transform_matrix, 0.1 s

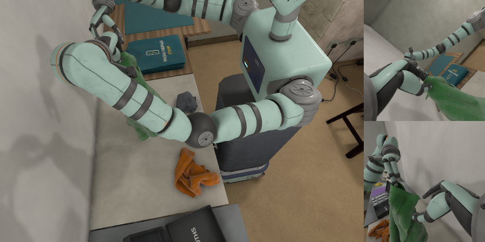R 572 -41 1269, -39 66 -65, 82 57 8, 29, tips 12 11 105, 13 68 106, 5 36 62. L 540 53 1295, -4 -42 -91, 11 90 -42, 0, tips 13 -32 103, 14 -45 104, 6 -38 53. Base. Camera 425 501 1648, -4 -51 -86, -98 17 -5
right matrix: -0.420 0.820 -0.389 0.572 0.498 0.566 0.657 -0.041 0.759 0.082 -0.646 1.269; gripper: 0.029; thumb: 0.012 0.011 0.105; index: 0.013 0.068 0.106; middle: 0.005 0.036 0.062
left matrix: -0.993 0.110 -0.043 0.540 0.118 0.900 -0.420 0.053 -0.007 -0.422 -0.906 1.295; gripper: 0.000; thumb: 0.013 -0.032 0.103; index: 0.014 -0.045 0.104; middle: 0.006 -0.038 0.053
base: 0.000 0.000 0.000

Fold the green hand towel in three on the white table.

right matrix: -0.421 0.815 -0.398 0.571 0.485 0.573 0.661 -0.036 0.766 0.085 -0.637 1.272
left matrix: -0.971 0.215 -0.102 0.525 0.238 0.882 -0.408 0.055 0.002 -0.420 -0.907 1.296; gripper: 0.001; thumb: 0.014 -0.043 0.099; index: 0.016 -0.035 0.100
